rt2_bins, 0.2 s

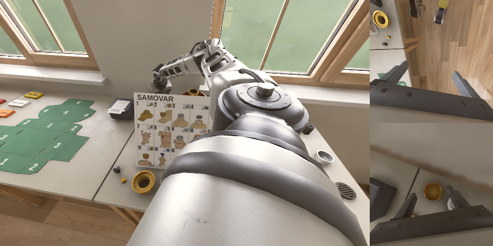R 499 -646 81, 36 -30 -88, -65 -76 0, 76. L 390 103 320, 0 0 -100, 0 100 0, 110. Base. Head -66 43. Camera 75 -75 526, 30 -66 -69, -91 -41 0

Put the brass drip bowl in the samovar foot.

0 132 124 117 126 127 118 79 128 128 128 128 128 128 0 128 128 128 128 128
